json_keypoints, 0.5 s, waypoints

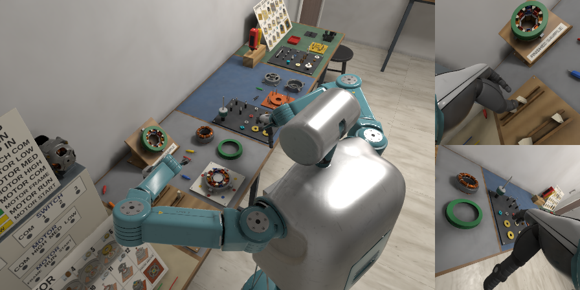R 466 -200 123, 0 0 -100, 92 -39 0, 96, tips 15 -32 111, 21 125 112, 4 125 112. L 542 298 82, 0 0 -100, -94 -33 0, 13, tips 15 -27 125, 16 -66 125, 6 -43 74. Base. Camera -190 556 1062, 56 -42 -71, -61 -80 0
{"right": {"points": [466.8, -199.7, 243.1, 413.0, -176.8, 123.3, 519.7, -222.3, 122.9], "thumb": [15.1, -31.6, 111.4], "index": [21.1, 124.8, 111.7], "middle": [4.0, 125.3, 112.0]}, "left": {"points": [542.0, 298.1, 201.8, 526.6, 292.7, 81.8, 557.6, 303.6, 81.9], "thumb": [15.0, -27.1, 124.5], "index": [15.6, -66.2, 125.4], "middle": [6.5, -43.5, 73.8]}, "base": [0.0, 0.0, 0.000]}

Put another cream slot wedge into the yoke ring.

{"right": {"points": [466.9, -199.4, 242.8, 413.0, -176.7, 123.0, 519.8, -222.1, 122.6], "thumb": [15.2, -31.7, 111.4], "index": [21.2, 124.8, 111.7], "middle": [4.0, 125.1, 112.1]}, "left": {"points": [543.1, 297.1, 179.2, 528.2, 291.6, 59.2, 558.2, 302.7, 59.2], "thumb": [15.0, -28.6, 124.5], "index": [15.1, -65.2, 125.3], "middle": [6.4, -43.6, 73.6]}, "base": [0.1, -0.1, 0.000]}
